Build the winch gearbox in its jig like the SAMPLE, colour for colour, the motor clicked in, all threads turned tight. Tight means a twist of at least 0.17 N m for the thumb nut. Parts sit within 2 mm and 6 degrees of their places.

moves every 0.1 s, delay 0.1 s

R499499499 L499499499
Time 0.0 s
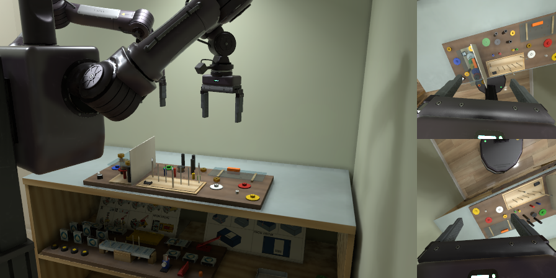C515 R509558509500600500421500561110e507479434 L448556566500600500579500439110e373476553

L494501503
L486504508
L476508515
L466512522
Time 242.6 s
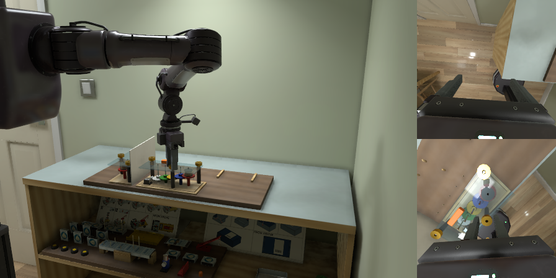C515 R469605532500600500555500416032e496507469 L300559613500600500595500468110e266475549

R500500498500446500500
R500500499500446500500e499497504
R499500499500446500500
R499499500500446500500
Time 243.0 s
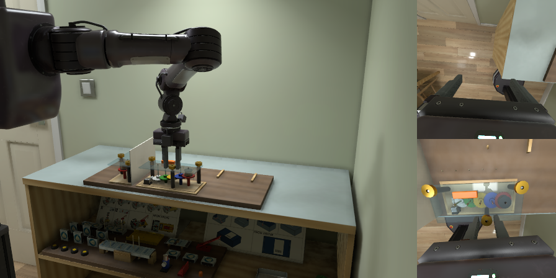C515 R469605532500600500599500483032e496506469 L300559613500600500595500468110e266475549

R500499499500447500500e499496505
R500499499500447500500
R500499499501446500500
R500500498500446500500
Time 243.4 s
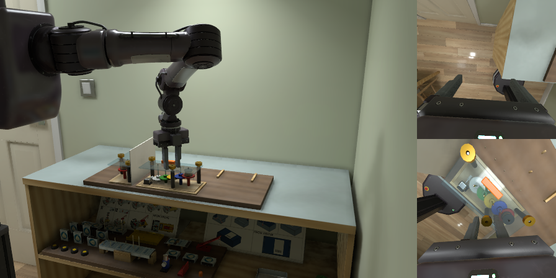C515 R469604532500600500580500560032e496505470 L300559613500600500595500468110e266476549

R500500498500447500500
R500499499500447500500e499495506
R499499499500450500500
R499499500500469500500
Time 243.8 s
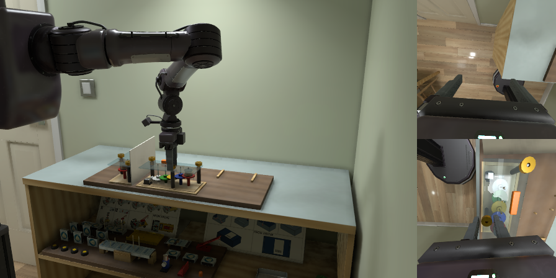C515 R469605532500600500510500599032e495504470 L300559613500600500595500468110e266475549

R500500499500489500500
hold
R500499498500501500488
hold
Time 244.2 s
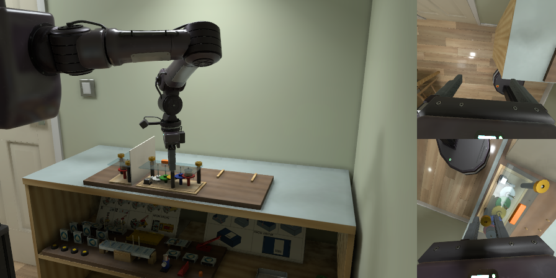C515 R469605532500600500482500598032e495503470 L300559613500600500595500468110e266475549

hold
hold
R500500499501503500500
R500500499500522500500
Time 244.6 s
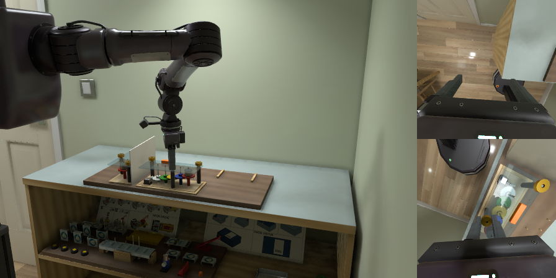C515 R469604532500600500483500598024e495503470 L300559613500600500595500468110e266475549

R499500499500543500500
R499500499500552500500
R499500499500553500500e500501502
R500500499500553500500
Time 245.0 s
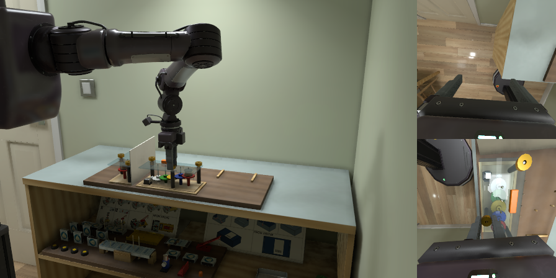C515 R469604532500600500536500593024e496505470 L301559613500600500595500468110e266475549

R499500499500554500500
R499500499500554500500
R499500498501553500500e500500501 Le503500502
R499500498501554500500
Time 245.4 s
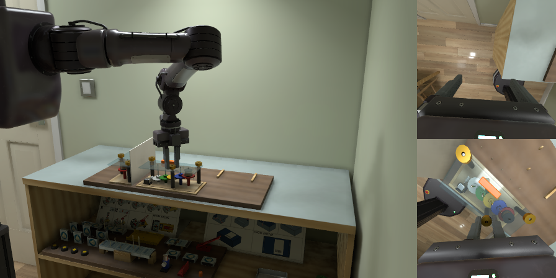C515 R469604532500600500593500538024e496506470 L301559613500600500595500468110e266475549

R499500498500554501500
R499500498500553501500
R498500498500553500500
R498500498500554500500e500501505
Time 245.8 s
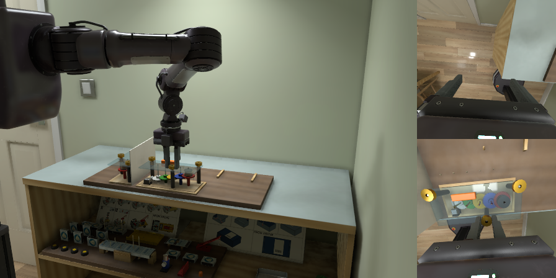C515 R469605532500600501586500449024e496507469 L301559613500600500595500468110e266475549

R498500499500554501500
R499500499500553501500
R499500499500553501500
R499500499500554500500
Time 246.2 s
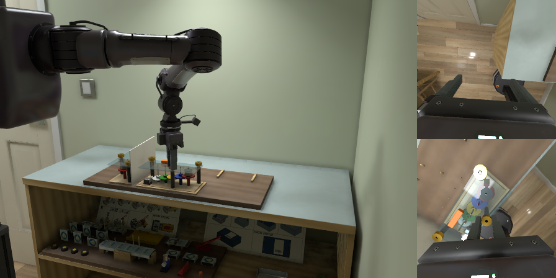C515 R469605532500600500531500405023e496508469 L301559613500600500595500468110e266475549

R499500499500554500500e500500504
R499500499500553500500
R499500499500553500500
R499500499500554501500
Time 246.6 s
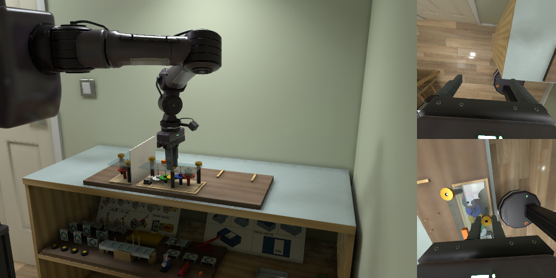C515 R469605532500600500452500412023e496508469 L301559613500600500595500468110e266475549

R499500499500554501500
R499500499500553500500e500501504
R499500499500553500500
R499500499500554500500
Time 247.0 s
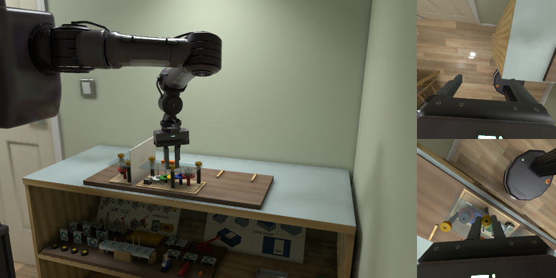C515 R469605532500600500403500476023e496509468 L301559613500600500595500468110e266475549

R499500499500554500500
R499500499500553500500e500501503
R499500499501550500509
R499500499501532500500
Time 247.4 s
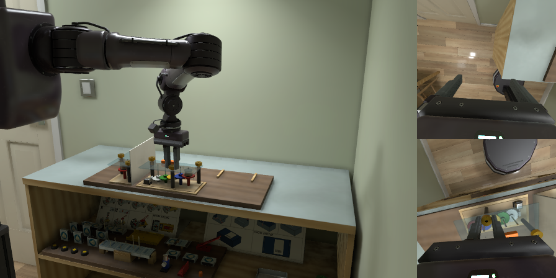C515 R469605532500600500416500554023e496510468 L301559613500600500595500468110e266475549

R499500499500512501500
hold
hold
hold
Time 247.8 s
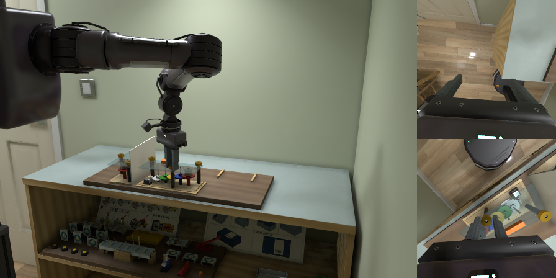C515 R469605532500600500435500576032e496510468 L301559613500600500595500468110e266475549

hold
hold
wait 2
R499500499500479500500
R499500499500457500500e500497505
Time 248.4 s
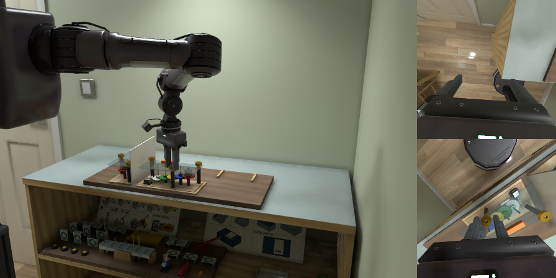C515 R469605532500600500426500567032e496510468 L300559613500600500595500468110e266475549

R500499499500449499500
R500499500500449499500
R500500499500449500500
R500499499500448500500
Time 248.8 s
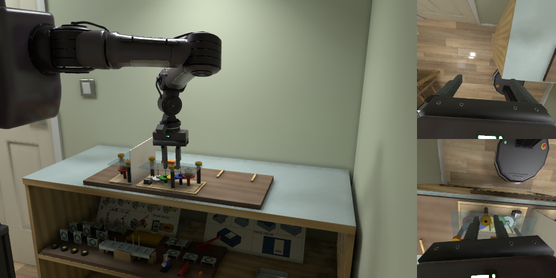C515 R469605532500600500400500495032e496510468 L300559613500600500595500468110e266475549

R500499499500449500500e500496505
R500499499500449500500
R500499499500449500500
R500500499500449500500
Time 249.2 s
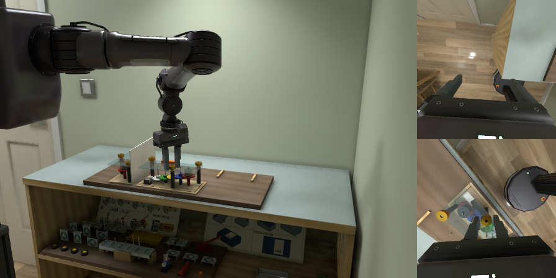C515 R469605532500600500426500433032e496509469 L300559613500600500595500468110e266475549

R500500499500449500500
R500499499500448500500e500497504
R500499499500448500500
R499500499500449500500
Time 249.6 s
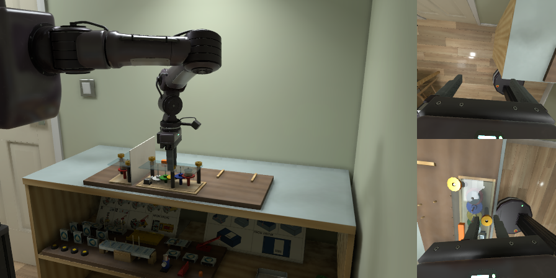C515 R469605532500600500505500400032e496508469 L300559613500600500595500468110e266475549

R499500499500449500500
R500499499501449500500e500497504
R500499499501449500500
R500499499500449500500
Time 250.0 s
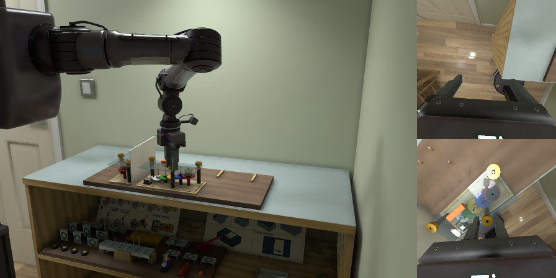C515 R469605532500600500567500426032e496507469 L300559613500600500595500468110e266475549

R500500499500449500500
R500500499500449500500e499497504
R500499499500449500500
R500499499500449500500
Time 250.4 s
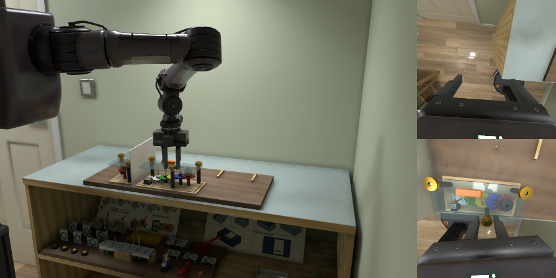C515 R469605532500600500600500495032e496506470 L300559613500600500595500468110e266475549

R500500499500449500500
R500499499500449500500e499495505
R500499499500448500500
R500499499500448500500
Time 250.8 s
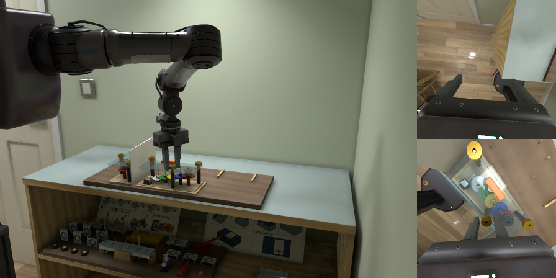C515 R469605532500600500567500574032e495505470 L300559613500600500595500468110e266475549

R500500499500449500500
R500500499500453500500
R500500499500471500500
R499499499500490500500
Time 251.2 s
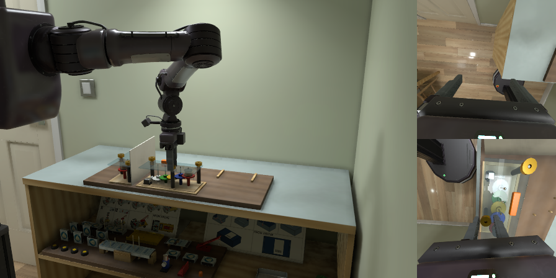C515 R469605532500600500510500600032e495504470 L300559613500600500595500468110e266475549

hold
R500499499500500500489
hold
hold
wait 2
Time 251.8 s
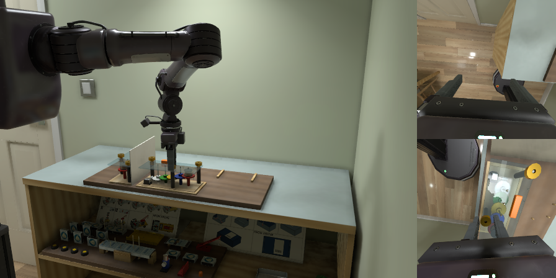C515 R469605532500600500508500600032e495504471 L300559613500600500595500468110e266475549

hold
R500500500501504500500
R500500500501522500500e499498504
R500500500500541500500
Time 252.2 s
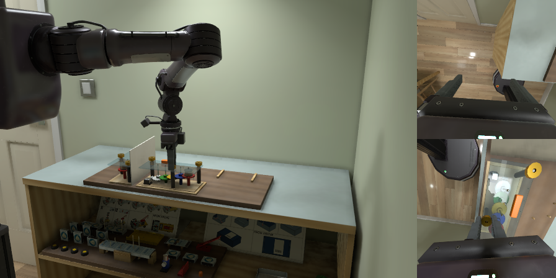C515 R469605532500600500510500599023e495504470 L300559613500600500595500468110e266475549

R500500500500549500500
R499500500501551500500
R499500499501551500500
R499500499500551500500
